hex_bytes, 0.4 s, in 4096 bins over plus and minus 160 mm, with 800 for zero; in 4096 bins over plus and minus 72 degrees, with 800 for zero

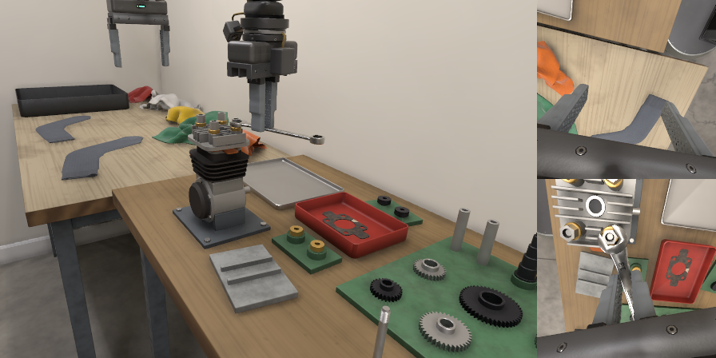R -4 138 586, 1 100 1, 62 -1 78, 14. L -270 74 850, 0 100 0, -84 0 -55, 90. Base. Camera 339, 1 37 93, 100 -3 0

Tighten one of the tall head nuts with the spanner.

8017B57FF8038098A8FFF8008008008008008002EF800800800
